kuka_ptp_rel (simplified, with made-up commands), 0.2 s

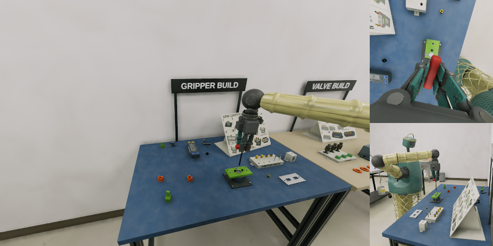R joints 134 57 62 111 -65 -92 -43, 644 -304 220, -1 0 -100, -100 -2 1, 19. Torso joints 525. Base. Camera 143 -4 560, 92 -3 -39, -3 -100 0

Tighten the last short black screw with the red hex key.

PTP_REL {A1 -1.81, A2 0.18, A3 2.39, A4 0.17, A5 -0.58, A6 -0.95, A7 -20.61}
GRIP(0.0)
